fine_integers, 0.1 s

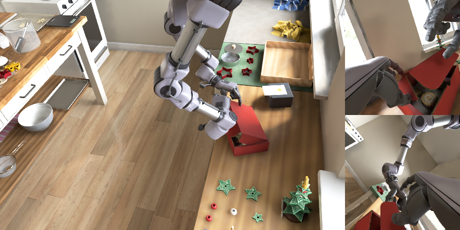R 101 24 182, 39 61 -69, 1 74 67, 41, tips 15 8 124, 24 85 125, 5 44 74, -11 40 66, -27 38 60. L 180 93 108, 27 -54 -80, -78 37 -51, 27, tips 14 -18 125, 23 -78 125, 5 -43 71, -11 -40 63, -27 -37 56. Base. Camera -113 -967 1138, -1 71 -70, 99 -8 -10
10060,2395,18217,2163,25821,9839,4083,1478,839,12415,2391,8452,12540,500,4393,7375,-1131,4015,6591,-2711,3794,5965,18022,9347,10815,14451,-25734,9856,2742,1428,-1814,12452,2327,-7771,12518,500,-4340,7065,-1137,-3999,6266,-2707,-3747,5649,0,0,0

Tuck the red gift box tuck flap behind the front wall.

10075,2378,18191,2164,25831,9838,4059,1488,893,12412,2348,8377,12560,500,4396,7367,-1138,4016,6582,-2716,3792,5974,18079,9380,10878,13794,-26351,9298,2496,1524,-1885,12450,2329,-7515,12490,500,-4292,7007,-1140,-4048,6214,-2709,-3745,5657,5,6,3
